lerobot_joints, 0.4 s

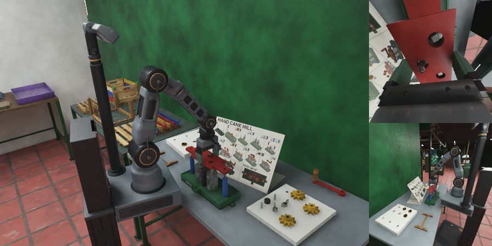R joints -7 9 133 0 38 82, 374 42 194, -1 0 -100, -96 -26 1, 90. Torso joints 577. Base. Camera -99 -1101 918, 28 87 -40, 94 -33 -7
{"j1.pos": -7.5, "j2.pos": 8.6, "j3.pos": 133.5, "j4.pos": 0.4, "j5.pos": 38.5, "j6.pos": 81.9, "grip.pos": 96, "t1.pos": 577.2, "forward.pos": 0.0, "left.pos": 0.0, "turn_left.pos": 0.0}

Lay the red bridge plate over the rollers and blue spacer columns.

{"j1.pos": -7.4, "j2.pos": 9.0, "j3.pos": 133.6, "j4.pos": 0.4, "j5.pos": 37.8, "j6.pos": 81.8, "grip.pos": 72, "t1.pos": 577.7, "forward.pos": 0.0, "left.pos": 0.0, "turn_left.pos": 0.0}
